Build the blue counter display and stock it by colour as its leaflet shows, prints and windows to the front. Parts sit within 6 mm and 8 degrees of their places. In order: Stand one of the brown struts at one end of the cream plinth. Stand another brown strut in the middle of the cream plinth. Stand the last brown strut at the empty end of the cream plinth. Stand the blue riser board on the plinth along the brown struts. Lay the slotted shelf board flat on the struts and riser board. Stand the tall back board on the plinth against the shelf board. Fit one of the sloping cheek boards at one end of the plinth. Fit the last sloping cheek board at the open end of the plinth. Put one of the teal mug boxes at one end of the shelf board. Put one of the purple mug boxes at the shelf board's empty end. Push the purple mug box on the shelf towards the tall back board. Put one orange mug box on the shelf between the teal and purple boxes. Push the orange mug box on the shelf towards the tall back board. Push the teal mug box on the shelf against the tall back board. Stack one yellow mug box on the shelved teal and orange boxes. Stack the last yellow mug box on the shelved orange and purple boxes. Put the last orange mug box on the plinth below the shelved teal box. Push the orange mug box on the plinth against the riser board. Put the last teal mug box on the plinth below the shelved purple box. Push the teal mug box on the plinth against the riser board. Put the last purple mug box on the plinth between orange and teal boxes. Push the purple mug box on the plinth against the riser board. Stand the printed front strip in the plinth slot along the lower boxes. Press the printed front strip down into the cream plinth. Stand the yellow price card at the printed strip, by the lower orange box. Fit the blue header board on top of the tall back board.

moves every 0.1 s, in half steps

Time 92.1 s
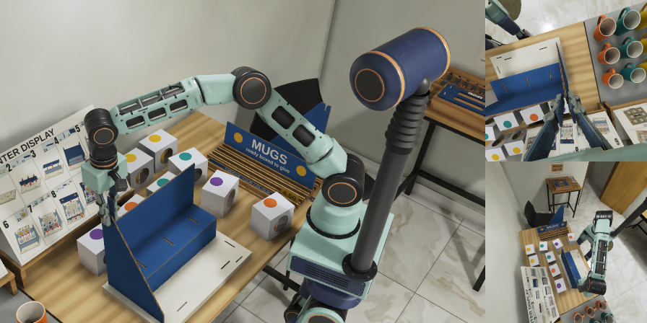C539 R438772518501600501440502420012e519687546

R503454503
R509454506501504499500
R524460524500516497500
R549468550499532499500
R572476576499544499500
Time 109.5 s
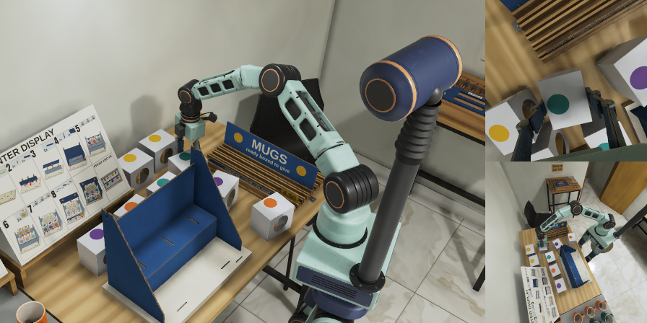C539 R481829643500600500564500423084e544714600

hold
hold
hold
R500476500
R500446500501500499500
R504412496504498499500
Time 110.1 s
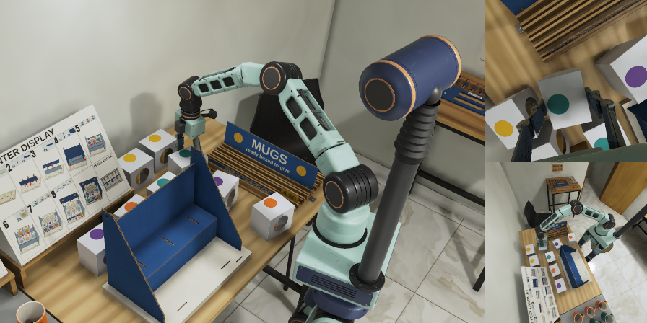C539 R481823643500600500564500423083e544711599

R508392489504494499500
R507382479504494499500
R502384469504494499500
R495388456501492499500
R490392448501492499500
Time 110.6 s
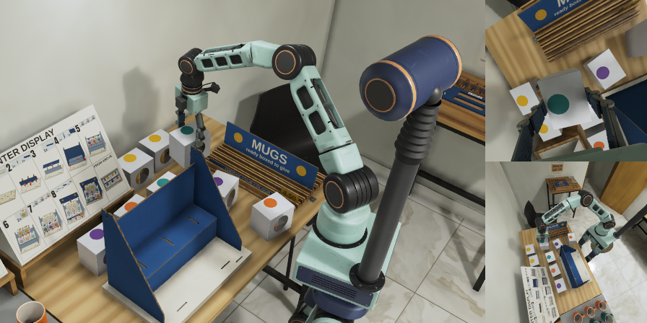C539 R482793636501600504569502427083e550691589

R488396444500494500500
R485398438500494500500
R485400438501492501500
R484402437500492503500
R482402435499494501500
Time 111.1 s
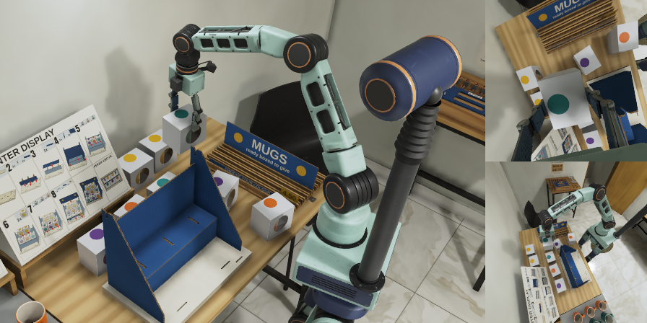C539 R478765619499600505573504432083e555677575

R485402435500494500500
R486406428500494500500e514472463
R493412421500494500500
R505430409499494501500
R513452395497492500500
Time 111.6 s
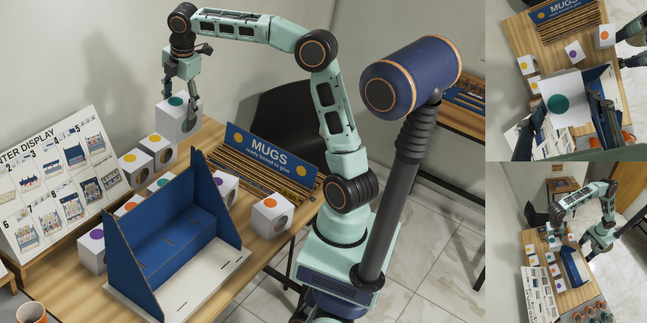C539 R476741598498600505577505436083e559669563

R526476391496494499500
R533500389494494497500
R541524398494496497500
R546546405494496497500
R544570429496496496500
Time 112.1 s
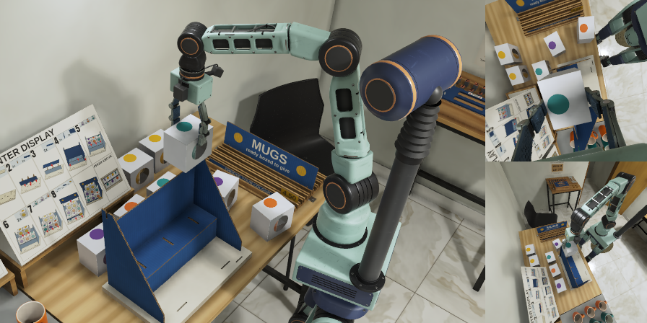C539 R486744569499600502580502440083e570660547

R539590451496498496500
R531604474497500497500
R525612491
R516612501
R510610507501502499500
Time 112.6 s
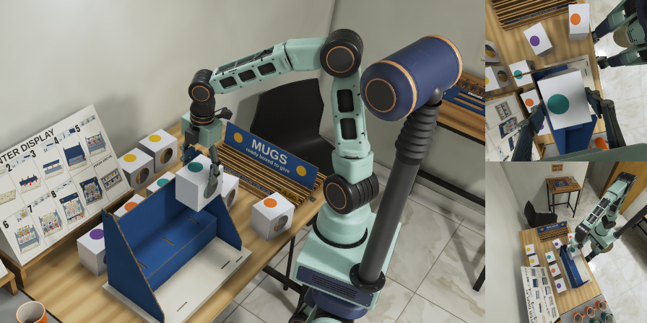C539 R494773562501600500581499441083e568661548

R503598508
R499582507501500501500
R499568504
R501554501e475520529
R500538500
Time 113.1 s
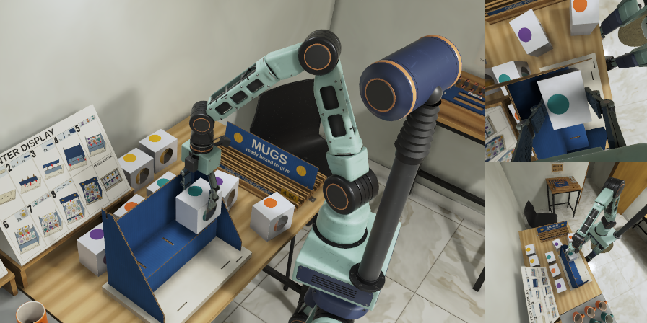C539 R494795564501600501580500440083e559667558

R500528500
R500514500
R500504500
hold
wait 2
R500500503
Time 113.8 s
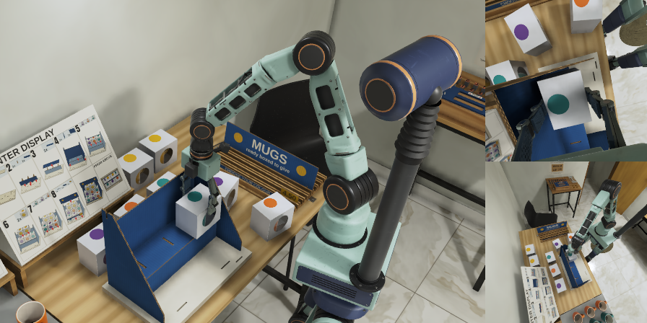C539 R494800564501600501580500440083e556668560

R503502506
R503504508
R503506508500498500500
R501506507
R501506501
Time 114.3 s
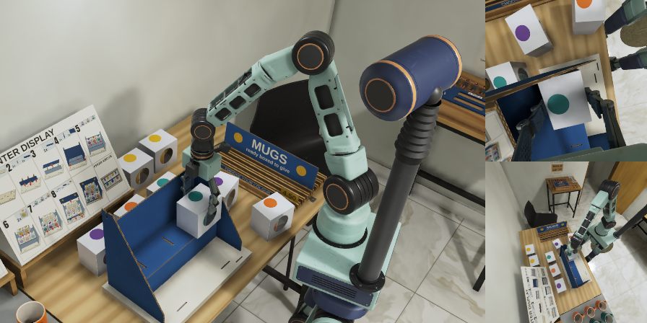C539 R495801566501600501581500441083e556669561

R500506500
R500506500
R500504500
R500506500
R500498500
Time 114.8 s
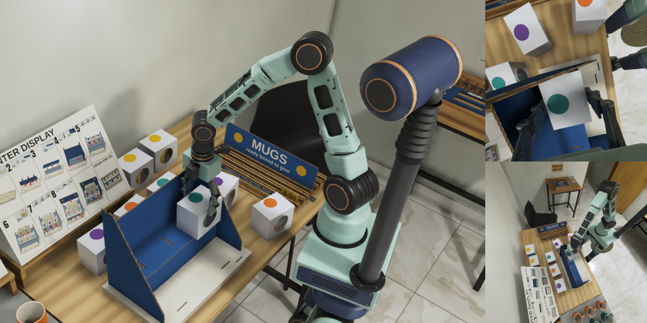C539 R495803566501600501581500441083e555670562

hold
hold
hold
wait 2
R500500500500500500508
hold
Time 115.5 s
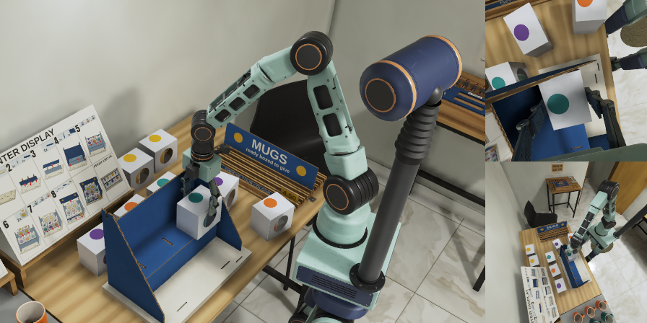C539 R495803566501600501581500441086e555670561

R500498500
hold
hold
hold
R500478500
R500456500
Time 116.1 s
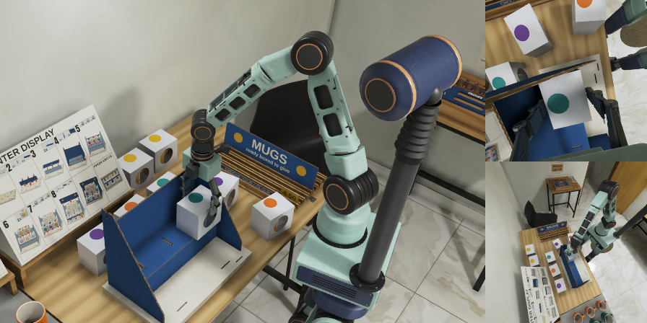C539 R495801566501600501581500441091e556669561

R501446499
R500450497
R496450496
R490448493
R484450490
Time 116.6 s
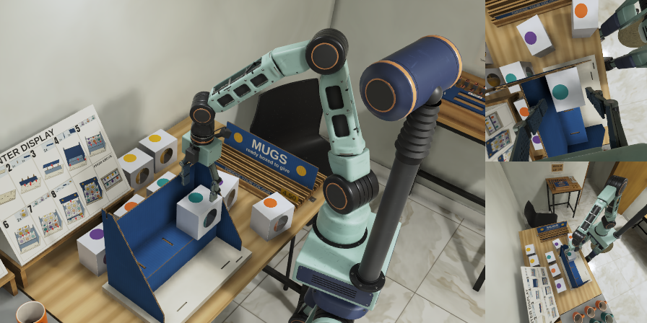C539 R494786565501600502581500441091e563664555

R477456492
R465462493
R452468495
R426478495499502499500
R401482498497502497506
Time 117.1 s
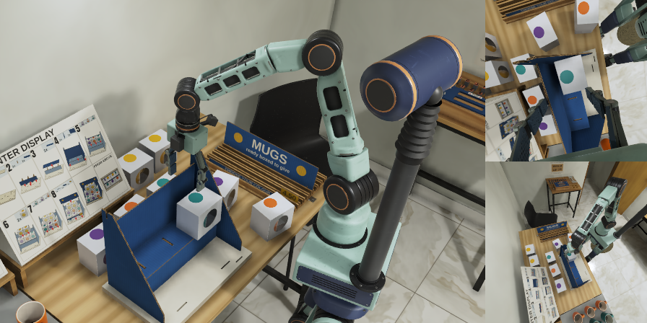C539 R482776563501600501580500441091e558666556

R384488501
R378494501499502499500
R380506497499502499500
R383520491497502500500
R395548481
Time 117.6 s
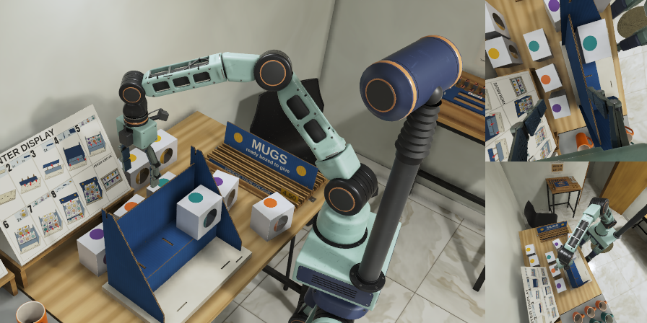C539 R449776562505600499579495439097e531686561

R412574470501502504500
R429592458503502506500
R441600454501502507500
R447602457501502507500
R453602460501502507500
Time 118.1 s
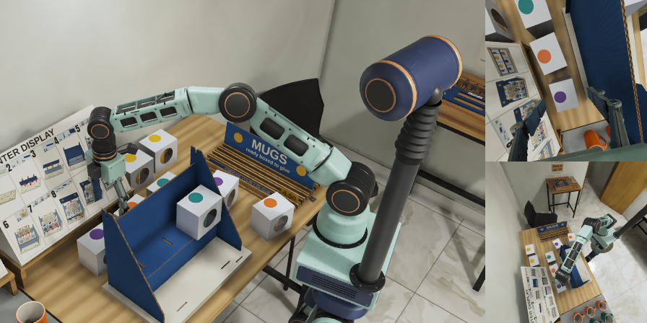C539 R430800551503600499579498438097e513707555

R466594469
R479578482
R490556493
R497536497e497516506
R500516500e499508507
